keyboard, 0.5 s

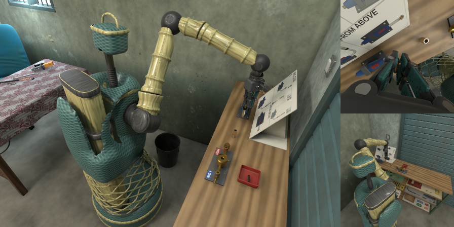R 430 680 932, 0 100 1, -95 1 -30, 9. Base. Camera 856, 0 63 78, 100 0 0

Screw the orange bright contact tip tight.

> a12 w2 e48 j1 x9
